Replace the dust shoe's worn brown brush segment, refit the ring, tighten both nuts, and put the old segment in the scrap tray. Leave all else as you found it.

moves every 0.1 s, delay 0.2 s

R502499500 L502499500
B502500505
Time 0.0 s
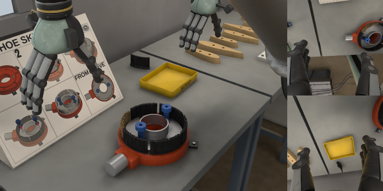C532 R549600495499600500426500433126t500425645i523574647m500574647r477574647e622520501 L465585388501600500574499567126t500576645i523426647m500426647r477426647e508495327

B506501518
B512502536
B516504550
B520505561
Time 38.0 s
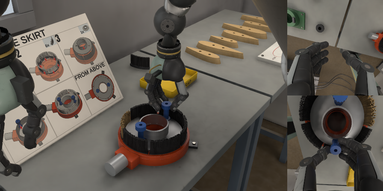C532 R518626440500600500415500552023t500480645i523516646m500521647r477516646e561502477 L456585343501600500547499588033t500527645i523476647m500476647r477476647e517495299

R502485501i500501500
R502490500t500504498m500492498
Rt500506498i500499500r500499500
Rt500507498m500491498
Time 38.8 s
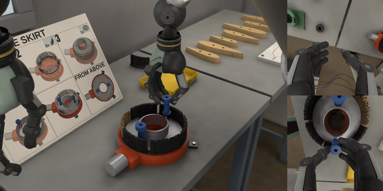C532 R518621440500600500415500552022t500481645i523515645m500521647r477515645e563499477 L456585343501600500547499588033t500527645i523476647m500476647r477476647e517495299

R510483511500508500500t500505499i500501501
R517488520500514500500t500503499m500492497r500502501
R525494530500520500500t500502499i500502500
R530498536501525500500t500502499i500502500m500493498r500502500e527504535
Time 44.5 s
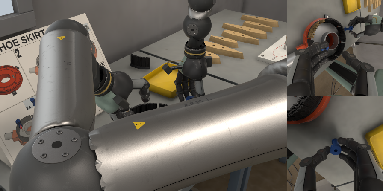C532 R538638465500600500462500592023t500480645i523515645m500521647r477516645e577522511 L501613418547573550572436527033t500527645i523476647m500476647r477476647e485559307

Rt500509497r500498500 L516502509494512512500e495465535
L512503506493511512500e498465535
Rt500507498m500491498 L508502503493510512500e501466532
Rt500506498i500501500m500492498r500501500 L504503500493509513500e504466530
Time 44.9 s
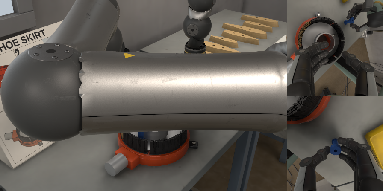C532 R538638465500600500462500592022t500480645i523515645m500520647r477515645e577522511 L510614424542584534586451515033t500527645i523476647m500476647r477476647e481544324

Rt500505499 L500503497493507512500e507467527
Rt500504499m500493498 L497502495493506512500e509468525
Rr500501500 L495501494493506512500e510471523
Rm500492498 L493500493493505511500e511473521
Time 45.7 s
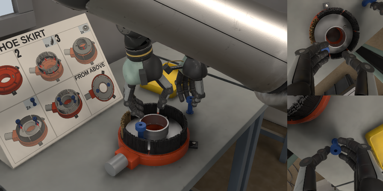C532 R538638465500600500462500592023t500480645i523515645m500521647r477516646e577522511 L507617421514599509599485502033t500527645i523476647m500476647r477476647e487517344

L492498494497501506500e509487510
Rt500506498 L494498495497501505500e507490508
Rt500508498i500499500r500499500 L496498496498501504500e505494507
Rt500510497i500498500m500490497r500498500 L498498498e503496505
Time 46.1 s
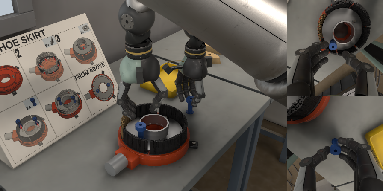C532 R538638465500600500462500592022t500480645i523515645m500520647r477516646e577522511 L502616418504600502600496500033t500527645i523476647m500476647r477476647e492510349

L499499498499500501500e501499503
L500499499
Rt500507498i500501500m500491498
Rt500504499m500492498r500501500
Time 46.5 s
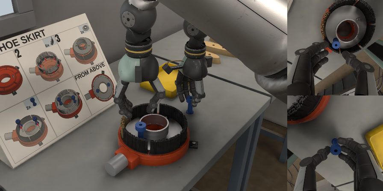C532 R539638465500600500462500592022t500481645i523514645m500521647r477514646e577522511 L501616417500600500600500499033t500527645i523476647m500476647r477476647e493508350

Rt500503499i500502500m500493498r500502500
Rt500502499i500502500r500503500
Ri500502501m500494499r500503501
Rt500504499m500492498r500501501 L500500498
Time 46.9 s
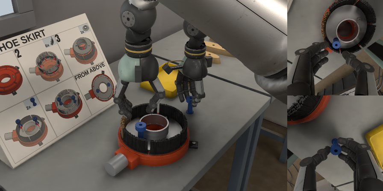C532 R538638465500600500462500592023t500481645i523515645m500521647r477514645e577522511 L501616417500600500600500499033t500527645i523476647m500476647r477476647e493508351

Rt500508498i500499500m500491498r500498500
Rt500511497i500497499m500490497r500496499
Rt500510497r500497499
Rt500507498i500499500m500491498r500499500
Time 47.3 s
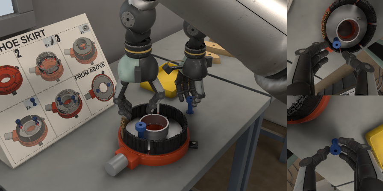C532 R538638465500600500462500592023t500480645i523517646m500520647r477516646e577522511 L501616417500600500600500499033t500527645i523476647m500476647r477476647e493508350

Rt500504499m500494498r500501500 L501500500
Rt500501499m500498499r500501500 L502505500501504500500
Rt500499500i500501500m500499500 L503511501501508501500
Rm500501500r500501500 L503517501500512501500
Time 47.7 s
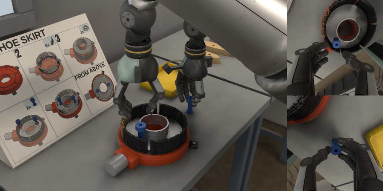C532 R539638465500600500462500592022t500481645i523515646m500521647r477514646e577522511 L501616417500600500600500499033t500527645i523476647m500476647r477476647e493508350

Rt500499500i500502500r500501500 L503520502500514500500
Rt500499500i500502500m500501500r500502500 L503519502500511500500
Rt500497500i500504500m500503500r500504500 L502515500500506500500
Rt500492500i500508501m500505500r500508501 L501512499
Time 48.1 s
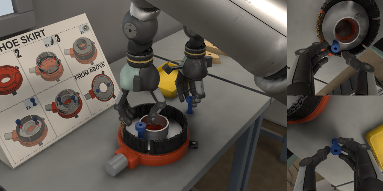C532 R539638465500600500462500592025t500480645i523515646m500523647r477515646e577522511 L502623418500600500598500483033t500527645i523476647m500476647r477476647e492511354

R501498499t500492500i500509501m500505500r500510501 L501509499
R501491499t500494500m500503500 L501505499
R500483499i500505500m500500499
R500474499
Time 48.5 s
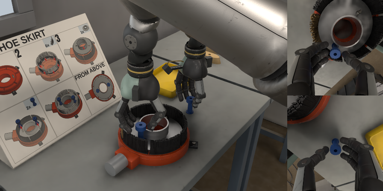C532 R539637465500600500462500592037t500473645i523523646m500527648r477523646e578521511 L502629418500600500597500477033t500527645i523476647m500476647r477476647e490515356

R501468499 Lr500499500
R501472499r500501500
R501481499e507488497
R501490500
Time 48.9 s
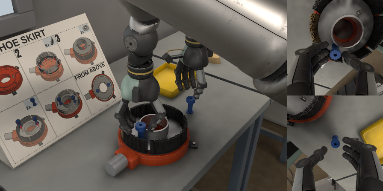C532 R538627465500600500462500592038t500471645i523527646m500527647r477526647e582516511 L502629418500600500597500477033t500527645i523476647m500476647r477475646e490515356

hold
hold
hold
R501499499
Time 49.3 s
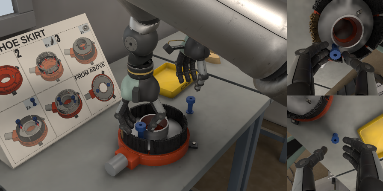C532 R538622465500600500462500592038t500471645i523527646m500527647r477527647e584513510 L502629418500600500597500477033t500527645i523476647m500476647r477475646e490515356

hold
R500499498
R500499498
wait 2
R501499499 Lt500499500i500502500m500502500r500501500
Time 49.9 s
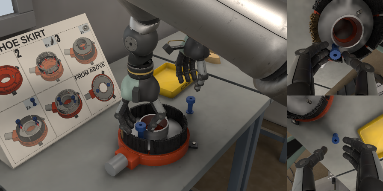C532 R538622465500600500462500592038t500471645i523527646m500527647r477527647e584513510 L502629418500600500597500477033t500527645i523476647m500476647r477475646e490515356

Lt500496500i500505500m500505500r500504500
L501499499500499501500
Lt500496500i500505500m500505500r500504500
L501499500500498500500t500496500r500504500
L501499500500496500500t500496500m500500499r500504500
L501499499501487500500t500494498i500503499m500504498r500502499
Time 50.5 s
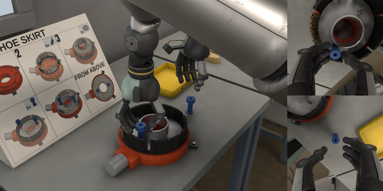C532 R538622465500600500462500592038t500471645i523527646m500527647r477527647e584513510 L502629418499600500598501479026t500523645i523481647m500479647r477479646e490514356

L501499499501476500500t500481492i500510497m500512496r500509497
L500500499500463499500t500470484i500516493m500519493r500515494e497506499
L500499499500453499500t500470484i500515494m500520493
L499499499500448500500t500473487m500522493r500509497
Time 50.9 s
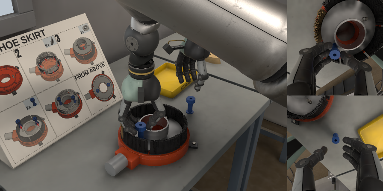C532 R538622465500600500462500592038t500471645i523527646m500527647r477527647e584513510 L502629418500600500600500505022t500519644i523487645m500479646r477485645e489516355

L498499498500447500500t500478490i500502500m500522493r500502500
L497498497500447500500t500483493i500497502m500519495r500498502
L498499497500447500500t500488495i500494503m500516495r500495502e496509499
L499499497500447499500t500492497i500493503m500513497r500493503
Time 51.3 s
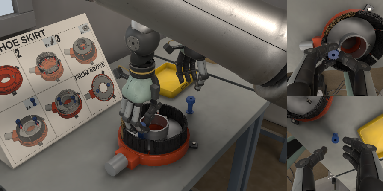C532 R539622465500600500462500592038t500471645i523527646m500527647r477527647e584513510 L503629419500600500569500572021t500516643i523498640m500478647r477496641e488520355

L499499496500447499500t500495498i500493503m500511497r500492502
L500500496500447499500t500497499i500494502m500510498r500493502
L500500497500447500500t500496499i500495502m500508498e497509499
L501500498500447500500t500493498i500498501m500510498r500498501
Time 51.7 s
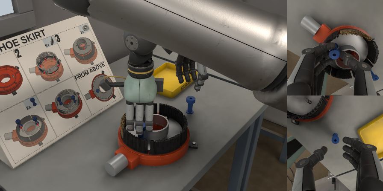C532 R538622465500600500462500592038t500471645i523527646m500527647r477527647e584513510 L502629419500600500497500600022t500519644i523491644m500479647r477488644e486524353

L501499498500446500500t500489496i500501500m500511497r500502500
L500500498500447499500t500487495i500503499
L500500499500447499500e498505500
L501500499500448500500t500489497m500511497e502494503
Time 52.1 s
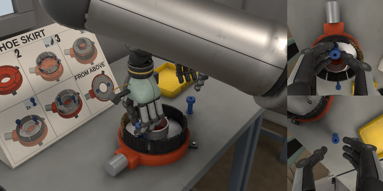C532 R538622465500600500462500592038t500471645i523527646m500527647r477527647e584513510 L502629418500600500426500567022t500520645i523488645m500480647r477486645e484528352

L502499499500447500500t500491497m500511497
L502499498500448500500t500493497i500499500m500510497r500499500e498506499
L501500499500448499500t500493498i500498501e500501500
L501500499500448499500t500495499m500508498r500498501e502496502
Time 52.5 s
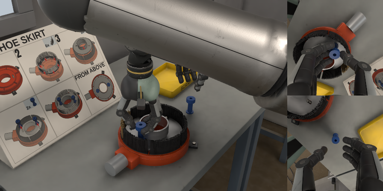C532 R538622465500600500462500592038t500471645i523527646m500527647r477527647e584513510 L502629418500600500400500495022t500520644i523490644m500480647r477488645e484528352

L502499499500448500500i500498501m500510498
L501499499500447500500t500494498m500510497
L501500500500447500500t500494498m500508498r500499500e500499501
L501500499500448500500t500496499i500498501m500507498e502494502
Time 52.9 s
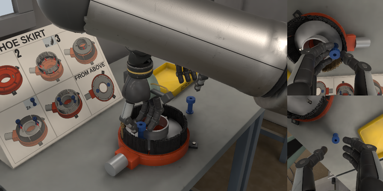C532 R538622465500600500462500592038t500471645i523527646m500527647r477527647e584513510 L502629418501600500433500426023t500520645i523488645m500480647r477486645e484528352

L501500499500448500500t500497499m500506498r500498500
L500500499500447500500e497508498
L500500500500447500500e501497502
L500500500500448500500t500496499m500508498e502495503
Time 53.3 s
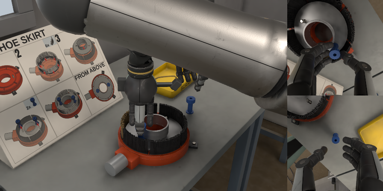C532 R538622465500600500462500592038t500471645i523527646m500527647r477527647e584513510 L502629418500600500505500400023t500520645i523487646m500480647r477485645e483529351

L501499499501451500500t500493498i500501499m500509498r500501500
L501499499501469500500t500491498i500502499r500502500
L500500499500489500500t500491497m500509497
L500500500t500493498m500510497
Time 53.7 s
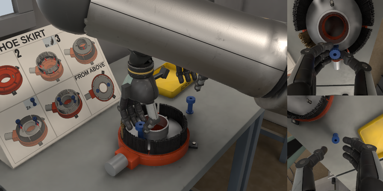C532 R538622465500600500462500592038t500471645i523527646m500527647r477527647e584513510 L502629418500600501572501431022t500520645i523487646m500480647r477485646e483529351

Lt500494498m500508498
L500500500500501500500t500496499i500499500m500506498r500499500
L500500499500505500500t500499500i500499500m500502500
L500500499500513500500t500500499m500499500
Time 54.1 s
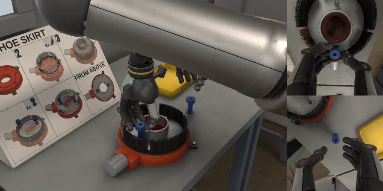C532 R538622465500600500462500592038t500471645i523527646m500527647r477527647e584513510 L502629418500600500573500432022t500520645i523488645m500480647r477486646e483529351

L501500500500527500500t500501500e501494500
L501500500500540500500i500499500m500499500r500499500
L501499499500548500500t500501500i500498500m500499500r500498500
L500499499500551501500t500502500i500496500m500497500r500496500e503491502
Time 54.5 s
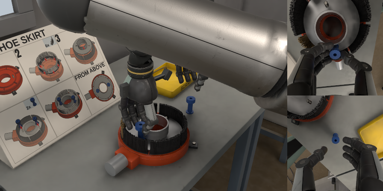C532 R538622465500600500462500592038t500471645i523527646m500527647r477527647e584513510 L502629418500600500550500414026t500522645i523487645m500479648r477485646e484528352

L501499500501551501500t500505500i500491501m500495500r500492501
L501499500500552500500i500491501m500497499e504490503
L501499499500552500500t500503500i500492501r500494501
L501499499500552500500
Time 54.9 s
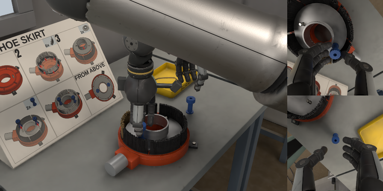C532 R538622465500600500462500592038t500471645i523527646m500527647r477527647e584513510 L502629418500600501477501403032t500525645i523482646m500475648r477480646e485525352

L501499499500552500500e505491505
L500499500500551501500
L501499499500551501500
L501500499500552500500e505491505
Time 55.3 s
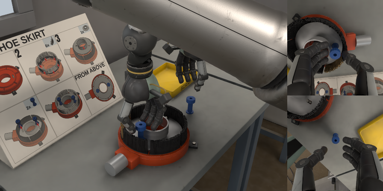C532 R538622465500600500462500592038t500471645i523527646m500527647r477527647e584513510 L502629418501600500415501447034t500527645i523476646m500475647r477476647e487521354

L501500499500553500500
L501499500501551500500
L501499500500552501500e506490505
L500499499500552501500
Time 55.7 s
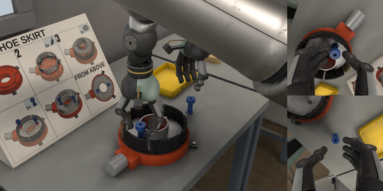C532 R538622465500600500462500592038t500471645i523527646m500527647r477527647e584513510 L502629418501600499402501522034t500527645i523476646m500475647r477476647e489516355

L501499499500552500500e507489506
L501499499500551500500
L501499499500552501500e500500501
L501499499500551501500
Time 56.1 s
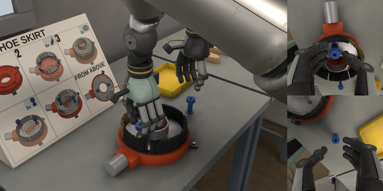C532 R538622465500600500462500592038t500471645i523527646m500527647r477527647e584513510 L502629418500600499446501584034t500527645i523476646m500475647r477476647e492512357

L501500499500551500500e499502500
L501499499500552500500e498503499
L501499499500552500500
L501499499500552500500e500499501
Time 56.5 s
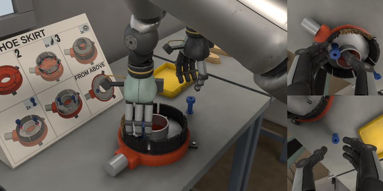C532 R538622465500600500462500592038t500471645i523527646m500527647r477527647e584513510 L502629418500600499520501598034t500527645i523476646m500475647r477476647e492511358

L501499500501551501500e499502500
L500500500501551501500
L501500499500552500500e499503500
L501499499500552500500
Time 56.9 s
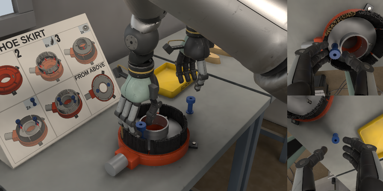C532 R538622465500600500462500592038t500471645i523527646m500527647r477527647e584513510 L502629418500600500583500556034t500527645i523476646m500475647r477476647e492511357

L501499499500552501500
L500499499500548501500
L501499499500530500500
hold
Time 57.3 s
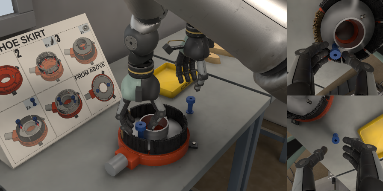C532 R538622465500600500462500592038t500471645i523527646m500527647r477527647e584513510 L502629418499600500598501481034t500527645i523476646m500475647r477476647e493510358

hold
L500500500500500500500
hold
L501499499
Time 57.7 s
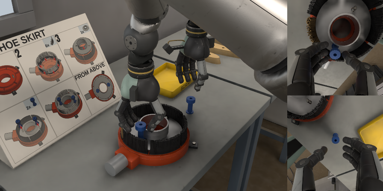C532 R538622465500600500462500592038t500471645i523527646m500527647r477527647e584513510 L502629418500600500593500464034t500527645i523476646m500475647r477476647e494509358

Lt500498500i500501500m500502500r500502500
L501499499t500494500i500505500m500505500r500505500
L501500499500499500500m500505500r500505500
L501500499500497500500t500494500i500505500m500505500r500505500
L501499499500493500500t500498500i500501500m500501500r500501500
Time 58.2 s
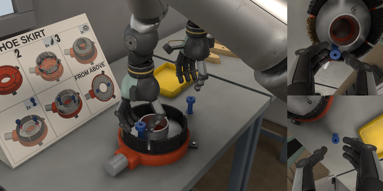C532 R538622465500600500462500592038t500471645i523527646m500527647r477527647e584513510 L502629418500600500593500464031t500525645i523477646m500476647r477477647e494509358

L501499499500483500500t500494498i500502499m500503499r500503499
L500500499500471500500t500489496i500504498m500506498r500505498
L500500499500459500500t500487495i500505498m500507497r500506498
L500499499500451500500i500505499m500508498r500505499
